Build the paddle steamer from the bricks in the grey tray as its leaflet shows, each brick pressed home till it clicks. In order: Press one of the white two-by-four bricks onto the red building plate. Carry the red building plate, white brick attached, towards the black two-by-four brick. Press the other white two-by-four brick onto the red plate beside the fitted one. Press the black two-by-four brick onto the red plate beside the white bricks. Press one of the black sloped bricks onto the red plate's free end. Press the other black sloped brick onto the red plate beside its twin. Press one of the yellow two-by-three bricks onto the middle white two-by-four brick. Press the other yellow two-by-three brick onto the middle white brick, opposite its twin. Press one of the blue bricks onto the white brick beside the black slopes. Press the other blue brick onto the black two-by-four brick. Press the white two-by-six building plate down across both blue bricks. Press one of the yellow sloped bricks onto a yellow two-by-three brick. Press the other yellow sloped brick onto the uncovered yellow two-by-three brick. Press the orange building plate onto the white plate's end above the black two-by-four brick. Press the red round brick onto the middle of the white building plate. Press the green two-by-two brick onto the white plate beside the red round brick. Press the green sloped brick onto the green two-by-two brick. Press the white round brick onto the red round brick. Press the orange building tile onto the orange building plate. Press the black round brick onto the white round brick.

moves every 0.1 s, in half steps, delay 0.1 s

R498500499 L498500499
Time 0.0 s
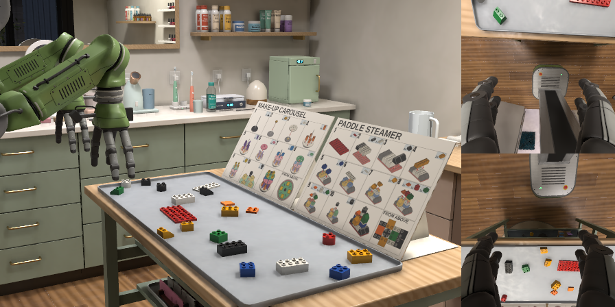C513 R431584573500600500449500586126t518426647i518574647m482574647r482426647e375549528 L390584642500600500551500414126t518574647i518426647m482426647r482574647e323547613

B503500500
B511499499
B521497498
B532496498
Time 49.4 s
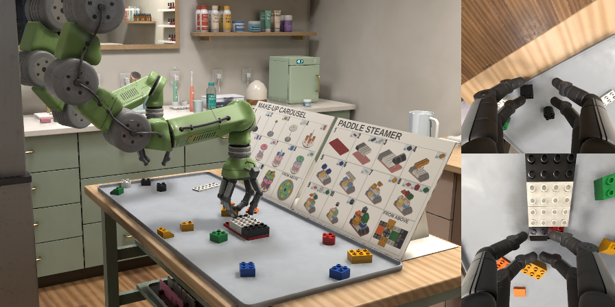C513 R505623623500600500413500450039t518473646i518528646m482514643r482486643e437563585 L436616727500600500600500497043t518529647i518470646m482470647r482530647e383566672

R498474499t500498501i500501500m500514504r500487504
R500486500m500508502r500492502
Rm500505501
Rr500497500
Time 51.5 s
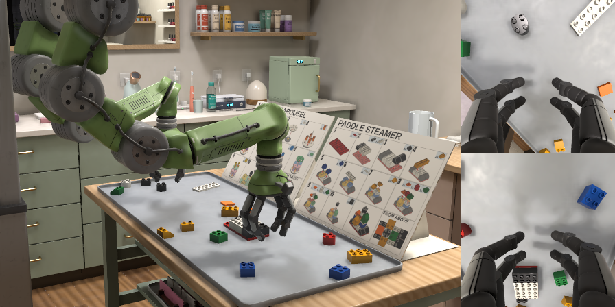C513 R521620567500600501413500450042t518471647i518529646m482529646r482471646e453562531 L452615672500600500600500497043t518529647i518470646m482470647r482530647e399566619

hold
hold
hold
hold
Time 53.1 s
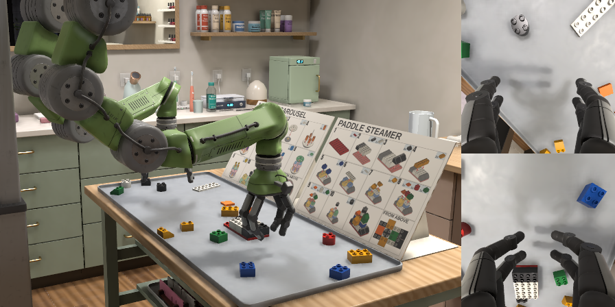C513 R520620569500600500413500450042t518471647i518529646m482529646r482471646e453562531 L452616673500600500600500497126t518572648i518428648m482428648r482572648e399566619

hold
Lt500499500i500501500
R508498497500492500500 L493498506t500490500i500507500m500506500r500494500
R524496492500482500500 L487500518500498500500t500487500i500512500m500512500r500489500
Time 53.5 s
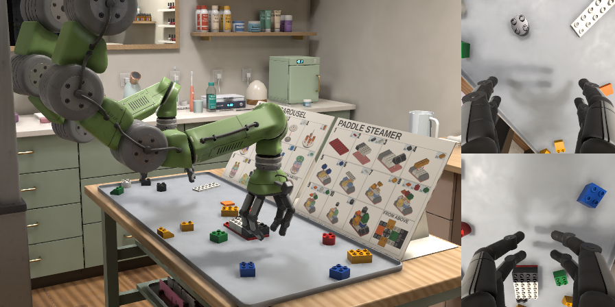C513 R520620568500600500413500450042t518471647i518529646m482529646r482471646e453562531 L451616673500600500600500497126t518573646i518427647m482426647r482573647e399566619

R549494489500466500500 L477500538500496500500t500489500i500512500m500511500r500489500
R574492485500450500500 L465502557500494500500t500493500i500511500m500510499r500490499
R595492481500434500500 L454506575500494500500t500495500i500512500m500510500r500490500
R609494477501424498500 L449510583500494500500t500495500i500512500m500511500r500489500
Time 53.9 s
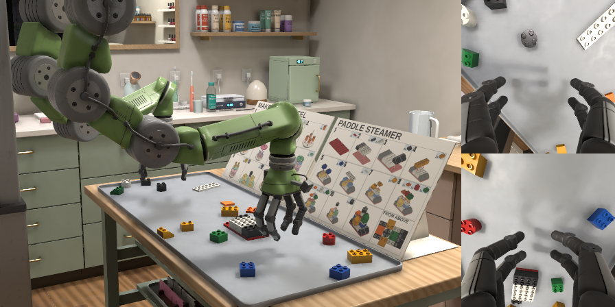C513 R533619566499600500432500427042t518471647i518529646m482529646r482471646e465558535 L446616683500600499600500500101t518559647i518442647m482441647r482559647e400565624

R616496476501420498500 L445512588502492501500t500495500i500511500m500512500r500488500
R616502476501418498500 L444516590502492501500t500494500i500512495m500511498r500489499
R605504476501426498500 L448522581502492501500t500493500i500512491m500511493r500489493
R589506480501438496500 L457524569502494501500t500492500i500512485m500512487r500488488
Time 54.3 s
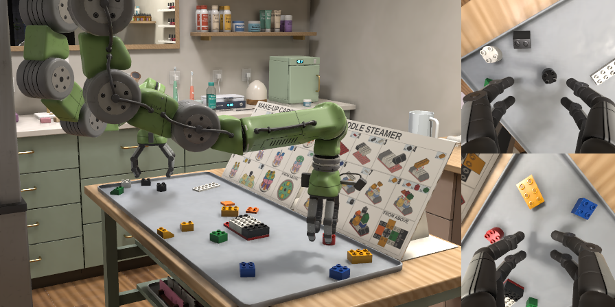C513 R557619561499600500484500401042t518471647i518529646m482529646r482471646e487549538 L435620702500600499600500505078t518552647i518458644m482455646r482545646e401564635

R564506484501454496500 L467522552502496501500t500491497i500511488m500512486r500488486
R541504488501468498500 L476514534502496501500t500491493i500510493m500511491r500489490
R522500493501482498500 L485510516t500491490i500503498m500509496r500491495
R508498497 L494508504t500489487i500504500m500503499r500497499
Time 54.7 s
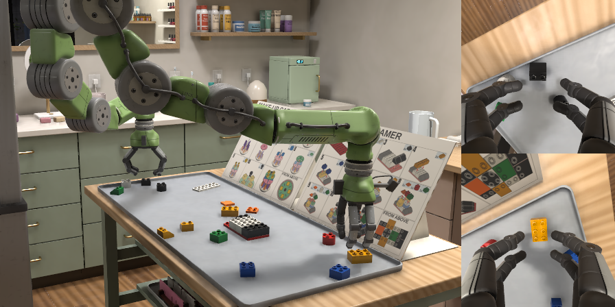C513 R570620558499600500514500401042t518471647i518529646m482529646r482471646e497543539 L429624712500600499600500509052t518540642i518472631m482471631r482530631e401563641

L498504499t500489491i500503500m500504500r500496500
R498500499 Lt500491495m500502500
Lt500495499i500501499m500501499r500499499
Lt500500502i500510496m500510496r500490496
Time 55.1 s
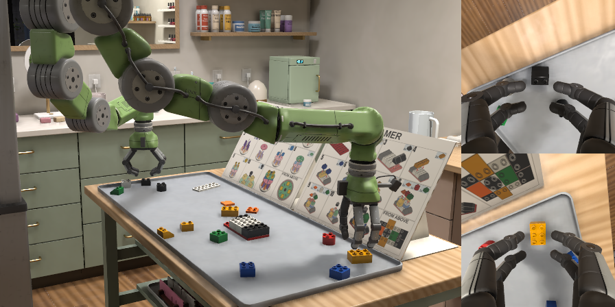C513 R571621558499600500516501401042t518471647i518529646m482529646r482471646e498543539 L428625712500600499600500509036t518527631i518475631m482475631r482525631e401564640

Lt500506501i500501500m500501500r500499500
L501502496t500499499m500499501r500501501
L505508493t500496498i500496502
L505514493
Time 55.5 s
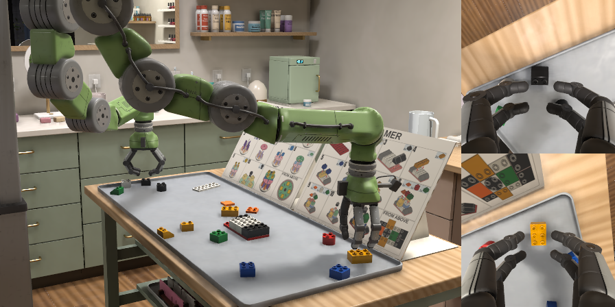C513 R571621559500600500515501401042t518471647i518529646m482529646r482471646e497543539 L429626712500600499600500509035t518528632i518477630m482477630r482523630e401564640

L501518496
L499516497
L498510499
L498504499
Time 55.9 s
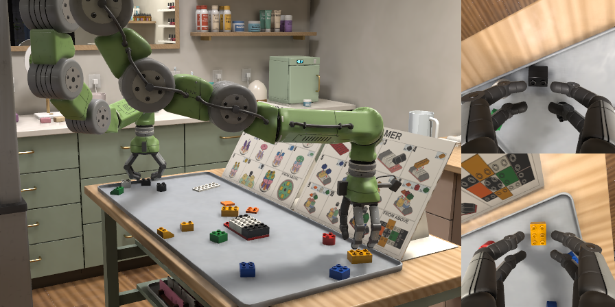C513 R571621558500600500515501401042t518471647i518529646m482529646r482471646e497543539 L429629712500600499600500509033t518525631i518476631m482476631r482524631e402565640

hold
L499500497
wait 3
Lt500495500i500503500m500503500r500497500
L499500497t500494500i500505500m500505500r500495500
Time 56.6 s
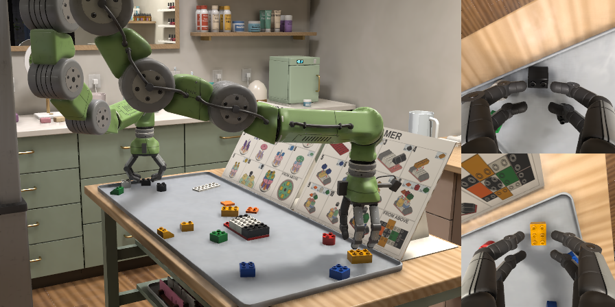C513 R571621558500600500515501401042t518471647i518529646m482529646r482471646e497543539 L429630712500600499600500509033t518524631i518476631m482476631r482524631e402565640

Lt500495500i500505500m500505500r500495500
Lt500497500i500505500m500505500r500495500
L498500499i500505500m500505500r500495500
Lt500498500i500505500m500505500r500495500
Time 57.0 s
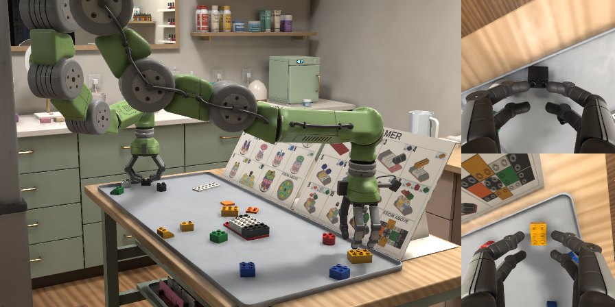C513 R571621558500600500515501401042t518471647i518529646m482529646r482471646e497543539 L429630712500600500600500509021t518518631i518482631m482482631r482518631e402565640

Lt500502500i500501500m500505500r500495500
Lm500505500r500495500
Lm500505500r500495500
Li500499500m500505500r500495500
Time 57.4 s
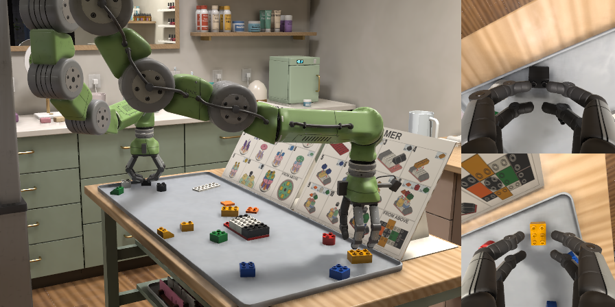C513 R571621558500600501515501401042t518471647i518529646m482529646r482471646e497543539 L429630712500600500600500509021t518520631i518483631m482488631r482512631e402565640

Lm500505500r500495500
Lm500505500r500495500
Lt500497499i500501499m500501499r500499499
Lt500494498i500506497m500504497r500496497
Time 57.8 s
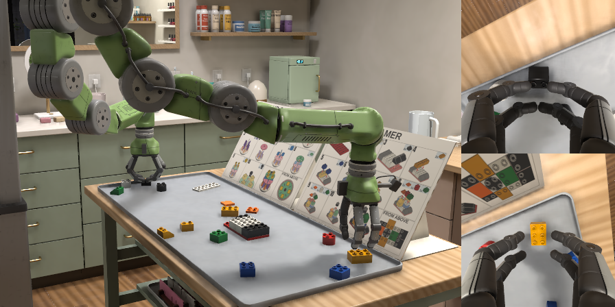C513 R571621558500600500515501401042t518471647i518529646m482529646r482471646e497543539 L429630712500600500600500509020t518518630i518482630m482493631r482507631e402565640

hold
Lt500495499i500507498m500505498r500495498
Lt500495498i500508497m500505497r500495497
Lt500494498i500509497m500506497r500494497
Lt500494497i500510496
Lt500493497i500511495m500507496r500493496
hold
L499498497t500492496i500512494m500509495r500491495
L497492497
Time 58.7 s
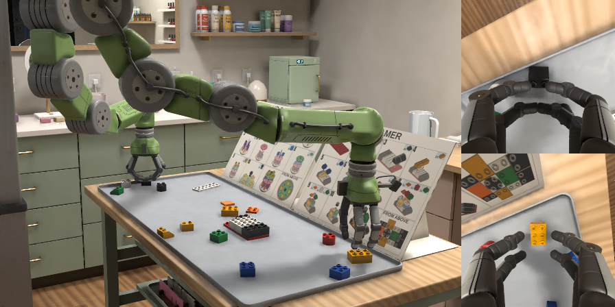C513 R571621558500600500515501401042t518471647i518529646m482529646r482471646e497543539 L429630712500600500600500509019t518518631i518483631m482494629r482506629e401565640

L498486499t500491495i500514493m500510494r500490494
L498482499
L501480496
L508472484500498500500
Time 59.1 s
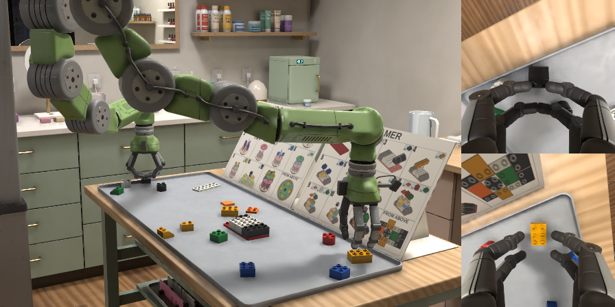C513 R571621559500600500515501401042t518471647i518529646m482529646r482471646e497543539 L429627711500600500600500509019t518518631i518483631m482494629r482506629e401564639

L520460469500496500500
L537458443500494500500
L553462424500490500500
L565476407500488500500
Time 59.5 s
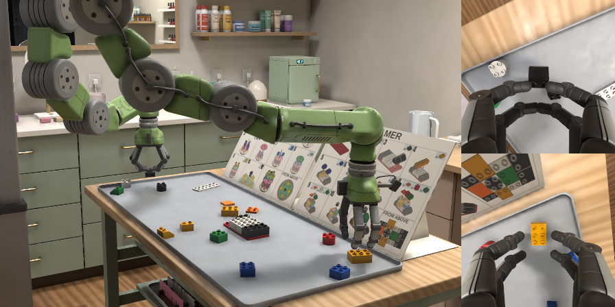C513 R571621559500600500515500401042t518471647i518529646m482529646r482471646e497543539 L435620703500600500599500512019t518518631i518483631m482494629r482506629e402564635

L572488397498488499500
L573494393498488499500
L575494394498488499500
L575494394498488499500
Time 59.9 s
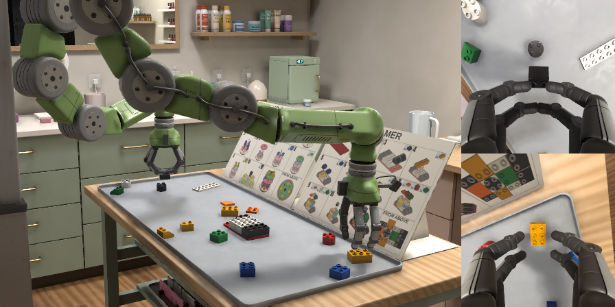C513 R571621558500600500515501401042t518471647i518529646m482529646r482471646e497543539 L453617679500600501597500522019t518518631i518483631m482494629r482506629e401566622

L575494394498488499500
L576496392498486499500
L576498392498486499500
L573500393498488499500
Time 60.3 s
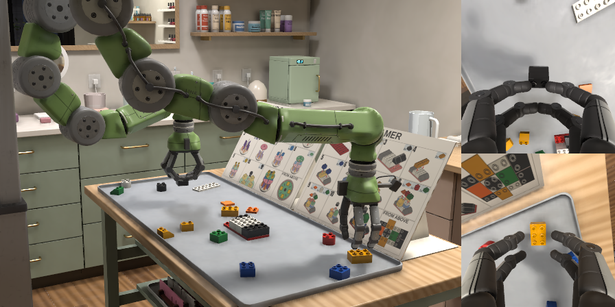C513 R571621558500600500515501401042t518471647i518529646m482529646r482471646e497543539 L469616656499600501595501532019t518518631i518483631m482494629r482506629e403567617

L575500394499488497500
L575502394497486497500
L575502394496486499500
L575504394498488499500
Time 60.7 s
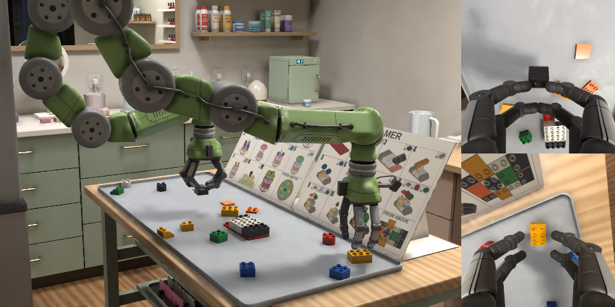C513 R571621558500600500515501401042t518471647i518529646m482529646r482471646e497543539 L485616634499600500591500540019t518518631i518483631m482494629r482506629e411568615

L574506396499488497500
L565512407499488497500
L552518426498490499500
L535516447
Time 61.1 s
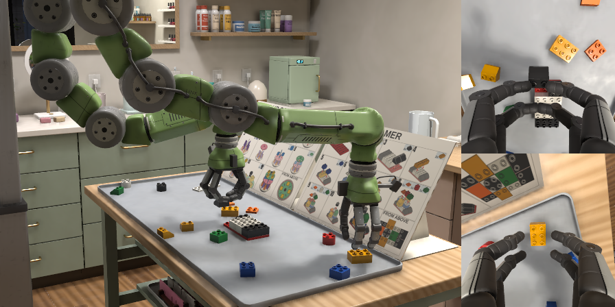C513 R571621558500600501515501401042t518471647i518529646m482529646r482471646e497543539 L497618616499600501588500547019t518518631i518483631m482494629r482506629e420567612

L521512467499496497500
L510506485
hold
hold
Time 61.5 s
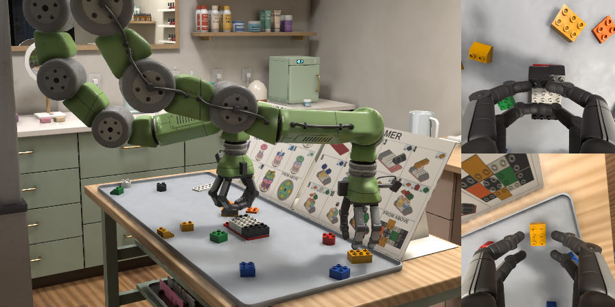C513 R571621558500600501515501401042t518471647i518529646m482529646r482471646e497543539 L502621609500600500587500549019t518518631i518483631m482494629r482506629e425566609

hold
hold
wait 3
L495502502500502500500
L495508502500504500500
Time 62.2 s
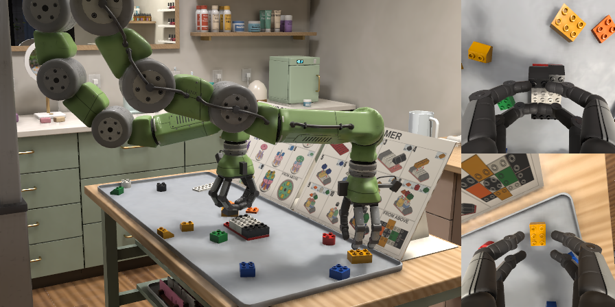C513 R571621558499600501515501401042t518471647i518529646m482529646r482471646e497543539 L502621610500600500587500549019t518518631i518483631m482494629r482506629e424566610

L496516500500504500500
L497522501
L500520500
L502514501
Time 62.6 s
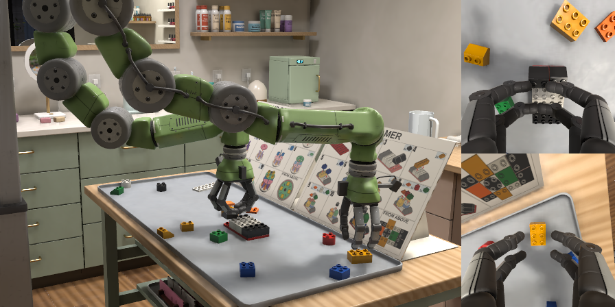C513 R571621558499600501515501401042t518471647i518529646m482529646r482471646e497543539 L501624610500600500588500547019t518518631i518483631m482494629r482506629e424567610

L503508499
L500506500
L500506500
L500504500
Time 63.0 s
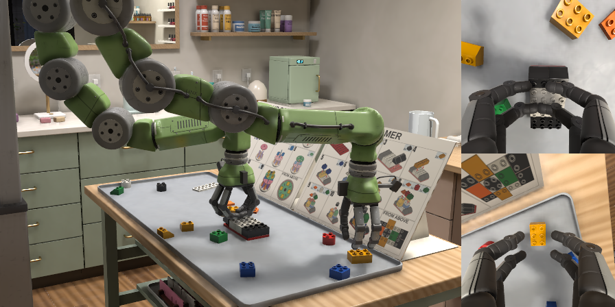C513 R571621558499600501515501401042t518471647i518529646m482529646r482471646e497543539 L502627610500600500588500547019t518518631i518483631m482494629r482506629e425567610

L498502499
hold
hold
hold
L496502499
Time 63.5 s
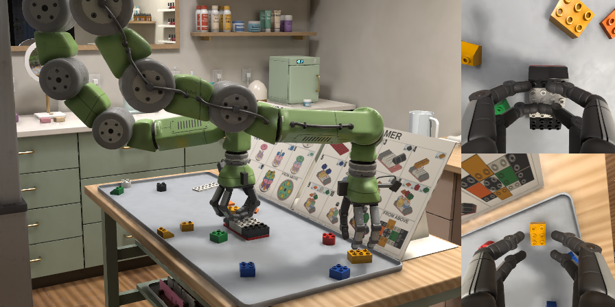C513 R571621558499600501515501401042t518471647i518529646m482529646r482471646e497543539 L503627609500600500588500547019t518517631i518483631m482494629r482506629e425567609

hold
R497500501
R502508501500498500500 L496506500
R506518502 L496510500
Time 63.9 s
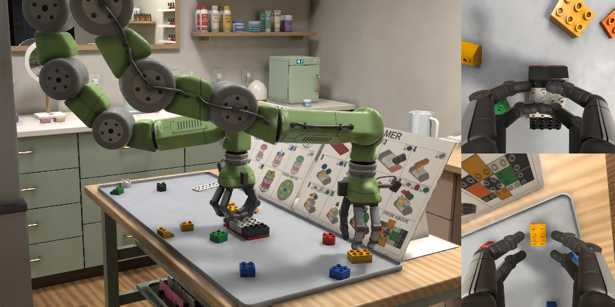C513 R571622558499600501516501401042t518471647i518529646m482529646r482471646e498543539 L503628609500600500588500547019t518517631i518483631m482494629r482506629e425567609

R506526502
R501530503
R499524502
R497514501
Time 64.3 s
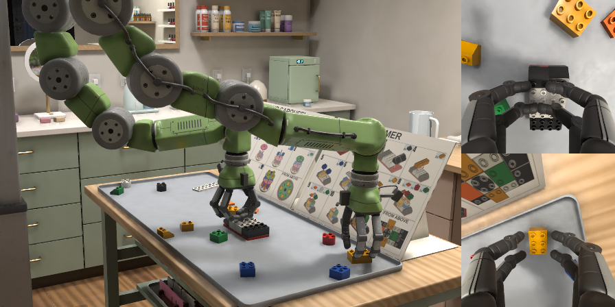C513 R572628559499600500516501401042t518471647i518529646m482529646r482471646e501543540 L503628609500600501588500547019t518517631i518482631m482494629r482506629e425567609

hold
R497500501
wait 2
L496504500t500493496i500511495m500508495r500492495
Lt500498499i500504499m500503499r500497499
L497502501t500501500i500499500m500499500r500501500
L497500501
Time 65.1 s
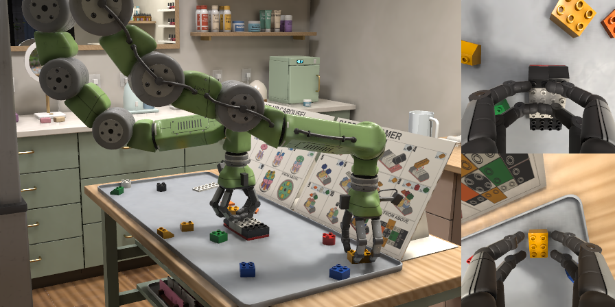C513 R572629559499600501516501401042t518471647i518529646m482529646r482471646e501543540 L503628609500600500588500547020t518518630i518482630m482493630r482507630e425567609

L496490500t500502500i500498500m500498499r500502499
L495478502494500498500t500503500i500497500m500498499r500502499
L491482514470500484500t500505500i500494500m500491500r500509500
L486494525451498473500t500507500i500492500m500485501r500515501
L488498521462498477500t500503500i500495500
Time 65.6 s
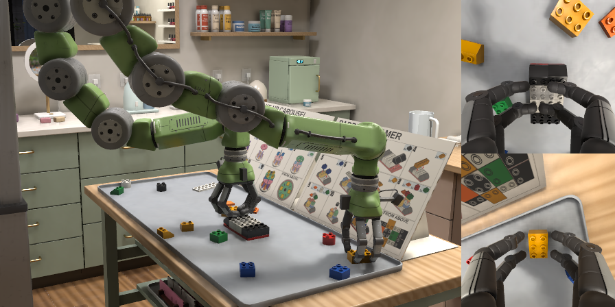C513 R573629559499600501516501401042t518471647i518529646m482529646r482471646e501543540 L502625610507599486588500547028t518522630i518478631m482488629r482512629e419570613

Li500499500r500509501
Lt500499500i500502500
Lm500498500
hold
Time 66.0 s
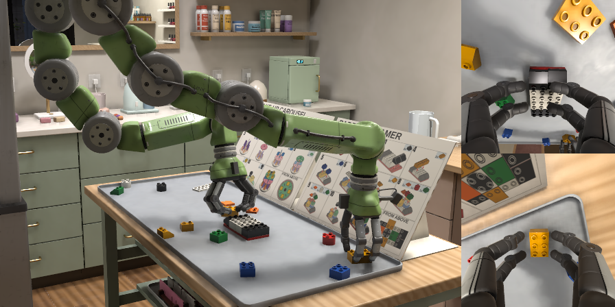C513 R572628559499600501516501401042t518471647i518529646m482529646r482471646e501543540 L501625612514596475588500548033t518524630i518476631m482477630r482523630e416571614

R496498499
hold
L496498500
hold
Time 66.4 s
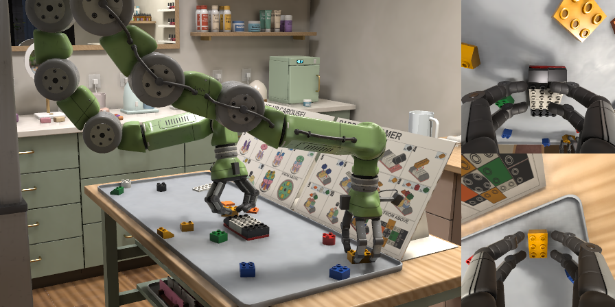C513 R572629559499600501516501401042t518471647i518529646m482529646r482471646e501543539 L501625612514596475588500548032t518524630i518476631m482476630r482524630e416571614

L498498499
hold
hold
Lt500495500i500505500m500505500r500495500
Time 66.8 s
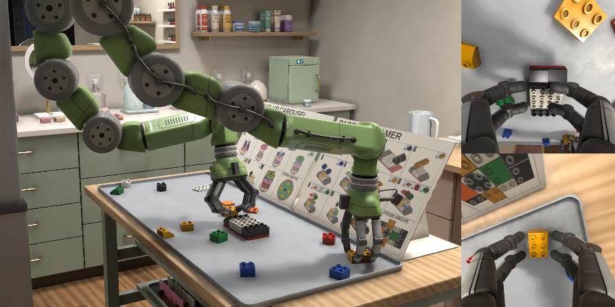C513 R572629559499600501516501401042t518471647i518529646m482529646r482471646e501543539 L501625612514596475588500548032t518524630i518476631m482476630r482524630e416571614

hold
Lt500495500i500505500r500495500
Li500505500m500505500r500495500
Lt500498500i500505500m500505500r500495500
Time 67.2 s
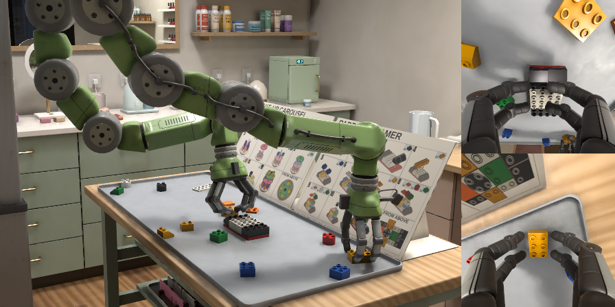C513 R572629559499600501516501401042t518471647i518529646m482529646r482471646e501543539 L501625612514596475588500548020t518518630i518482631m482481630r482518630e416571614

Lt500498500i500505500r500495500
Lt500497500i500505500m500505500r500495500
Lt500496500i500505500m500505500r500495500
Lt500496500i500505500r500495500
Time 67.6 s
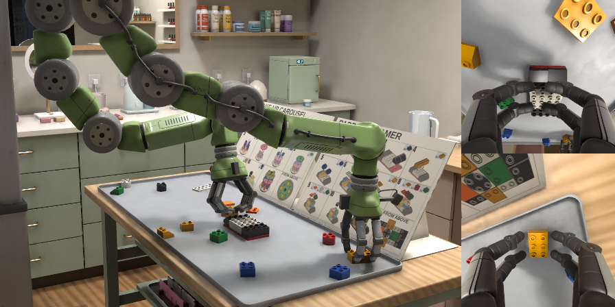C513 R572629559499600501516501401042t518471647i518529646m482529646r482471646e501543539 L501625612514596475588500548011t518515631i518488631m482487630r482512631e416571614

Lt500496500i500505500m500505500r500495500
Lt500496500i500505500m500505500r500495500
Lt500496500i500505500m500505500r500495500
Lt500496500m500505500
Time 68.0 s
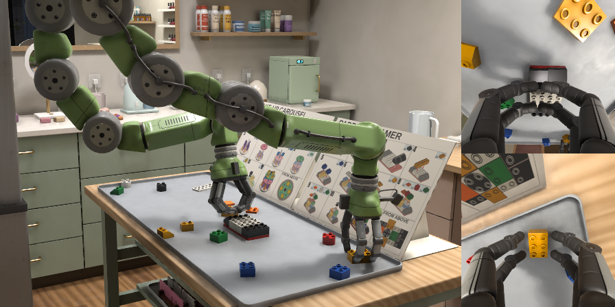C513 R572629559499600501516501401042t518471647i518529646m482529646r482471646e501543539 L501625612514596475588500548000t519510631i518494631m482492631r482507631e416571614

Lt500495500
L497502501t500495500
L497506501t500499499i500504498m500503498r500496498
L498510499t500498498i500505497m500505497r500494497
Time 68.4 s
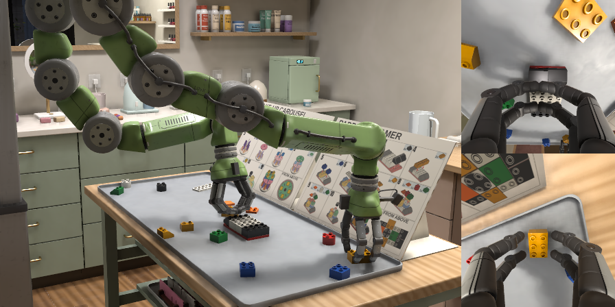C513 R572629559499600501516501401042t518471647i518529646m482529646r482471646e501543539 L501626612514596475588500548000t519507632i518494632m482494631r482506632e416571614

L498514499
L498516499
L496518500
L496522500t500491494i500515491m500516489r500484489
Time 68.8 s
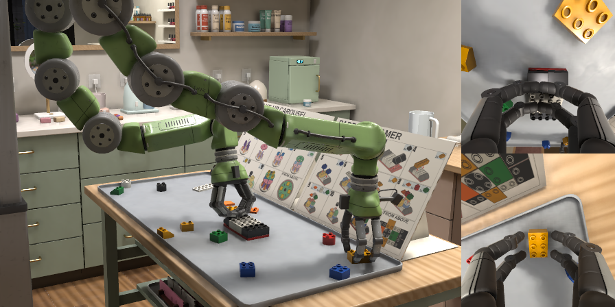C513 R572628559499600501516501401042t518471647i518529646m482529646r482471646e501543539 L502628612514596475588499548000t518507630i518495630m482494631r482506631e417571614

L496524500t500484489i500524481m500526479r500474479
Lt500481486i500529476m500530473r500470472
L494520498
L494508498497500501500i500528478r500471473
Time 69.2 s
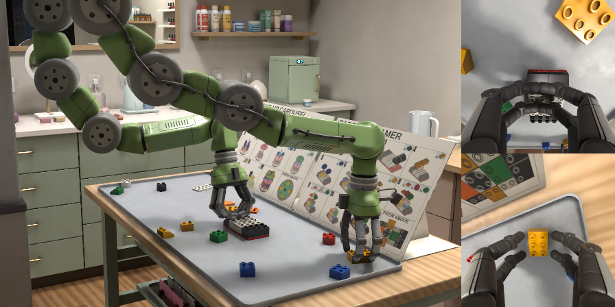C513 R572628559500600501516501401042t518471647i518529646m482529646r482471646e501543540 L502628612515596476588499548000t519506628i518496628m482495630r482505630e417571614

L494486500
L496474499i500528477
L498478499i500528476
Li500528475
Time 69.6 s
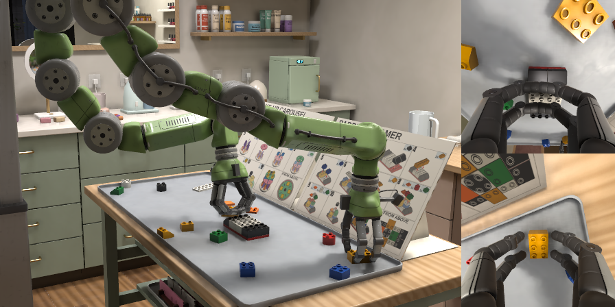C513 R573629559499600501516501401042t518471647i518529646m482529646r482471646e501543540 L502625612514596475588500548000t519506629i518496629m482495630r482505630e417571614

hold
Lt500483486i500526477m500527476r500473475
Rt500505500i500496500m500496500r500504500 L497496501t500487489i500522481m500523480r500477479
R496502500 L499490502t500500495i500505492m500507491r500494491
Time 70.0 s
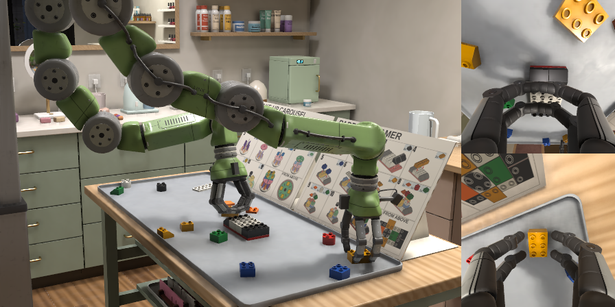C513 R572628559499600501516501401040t518472647i518528646m482528646r482471646e501543539 L501625612514596475588500548000t519506629i518496629m482495630r482505630e416571614

Rt500505500i500496500m500496500 L499482502t500515501i500484500m500486499r500515499
R496498499t500505500i500496500m500496500r500504500 L498476499t500522503i500475502m500477501r500523501
R496494499t500505500i500496500m500496500r500504500 L493478508499496502500t500518505i500478504
Rt500505500i500496500m500496500 L491488522500488504500t500508502m500488502r500512502
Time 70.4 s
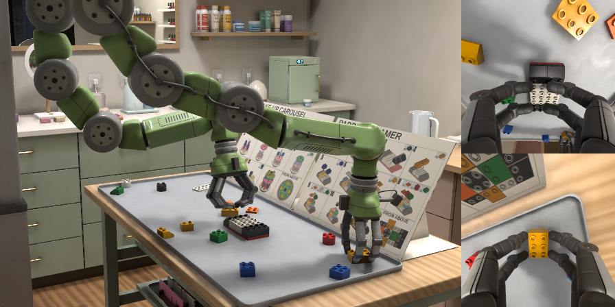C513 R572629558499600501516501401030t518478647i518524646m482523646r482476646e500543539 L501621612514596475587500549032t519526631i518477630m482477630r482523630e417570614

Rt500500499i500501500m500496500r500504500 L487494546501476509500t500501500i500496501
Rt500507498i500491498m500492498r500508498 L482496570499462513500t500499499r500501500
Rt500521491i500471488m500473488r500527489 L478496590501452515500i500501500m500501500r500499500
Rt500532484i500456475m500457475r500542476 L473498603502444516500t500499499
